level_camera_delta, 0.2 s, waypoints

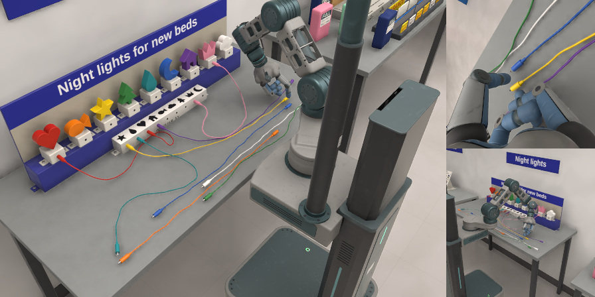R 225 1029 1454, 52 85 -10, -65 47 59, 18, tips 0 -39 157, -16 0 127, 0 -2 144, 22 0 96. Base. Camera 1056, 0 67 74, 100 0 0

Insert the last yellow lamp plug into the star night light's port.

R503517502501500500485i499500500m500492493r501500502
